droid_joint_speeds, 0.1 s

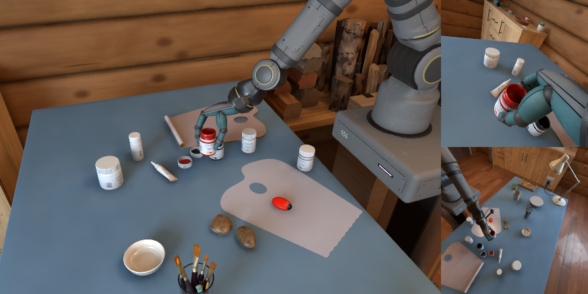R joints 2 24 -9 122 44 -10 5, 526 -94 871, 32 24 -92, 60 -80 0, 31, tips 13 15 104, 18 59 105, 3 58 105. Torso joints 530. Camera 714 580 1346, -25 -78 -57, -95 31 0

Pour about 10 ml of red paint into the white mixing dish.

[0.06, 0.39, 0.30, -0.69, -0.31, 0.35, -0.13, 0.80, 0.000, 0.000, 0.000, 0.000, 0.000, 0.000, 0.000, 0.000, 0.000, 0.000]
